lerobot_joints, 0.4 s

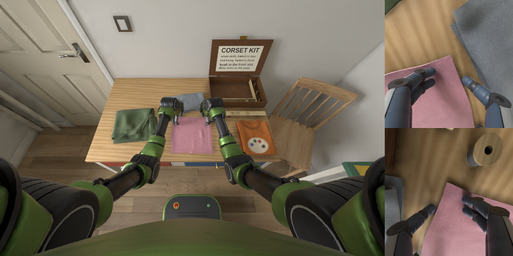R joints -12 21 72 9 -55 166, 644 -88 818, -2 -1 -100, -91 -40 3, 50, tips 0 -34 145, 12 33 147, -12 33 147. L joints -11 21 72 10 -55 164, 647 91 819, -2 1 -100, 91 -41 -2, 50, tips 0 34 145, 12 -33 147, -12 -33 147. Torso joints 658. Base. Head 0 60. Camera 101 0 1647, 50 0 -87, 0 -100 0
{"right_j1.pos": -12.0, "right_j2.pos": 20.9, "right_j3.pos": 72.3, "right_j4.pos": 8.9, "right_j5.pos": -55.4, "right_j6.pos": 165.5, "right_grip.pos": 39, "right_thumb_x.pos": 0.0, "right_thumb_y.pos": -34.0, "right_thumb_z.pos": 145.4, "right_index_x.pos": 11.5, "right_index_y.pos": 32.6, "right_index_z.pos": 146.7, "right_middle_x.pos": -11.5, "right_middle_y.pos": 33.0, "right_middle_z.pos": 146.6, "left_j1.pos": -11.5, "left_j2.pos": 21.4, "left_j3.pos": 71.6, "left_j4.pos": 9.8, "left_j5.pos": -55.3, "left_j6.pos": 164.3, "left_grip.pos": 39, "left_thumb_x.pos": 0.0, "left_thumb_y.pos": 33.8, "left_thumb_z.pos": 145.3, "left_index_x.pos": 11.5, "left_index_y.pos": -32.9, "left_index_z.pos": 146.7, "left_middle_x.pos": -11.5, "left_middle_y.pos": -33.1, "left_middle_z.pos": 146.6, "t1.pos": 658.1, "forward.pos": 0.0, "left.pos": 0.0, "turn_left.pos": 0.0, "pan.pos": -0.1, "tilt.pos": 60.0}

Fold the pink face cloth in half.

{"right_j1.pos": -12.0, "right_j2.pos": 21.0, "right_j3.pos": 71.4, "right_j4.pos": 9.0, "right_j5.pos": -54.7, "right_j6.pos": 165.4, "right_grip.pos": 40, "right_thumb_x.pos": 0.0, "right_thumb_y.pos": -34.2, "right_thumb_z.pos": 145.4, "right_index_x.pos": 11.5, "right_index_y.pos": 33.6, "right_index_z.pos": 146.6, "right_middle_x.pos": -11.5, "right_middle_y.pos": 33.1, "right_middle_z.pos": 146.7, "left_j1.pos": -11.5, "left_j2.pos": 21.6, "left_j3.pos": 70.5, "left_j4.pos": 9.9, "left_j5.pos": -54.5, "left_j6.pos": 164.1, "left_grip.pos": 40, "left_thumb_x.pos": 0.0, "left_thumb_y.pos": 34.0, "left_thumb_z.pos": 145.3, "left_index_x.pos": 11.5, "left_index_y.pos": -32.9, "left_index_z.pos": 146.8, "left_middle_x.pos": -11.5, "left_middle_y.pos": -33.3, "left_middle_z.pos": 146.6, "t1.pos": 657.6, "forward.pos": 0.1, "left.pos": 0.0, "turn_left.pos": 0.0, "pan.pos": 0.0, "tilt.pos": 60.0}
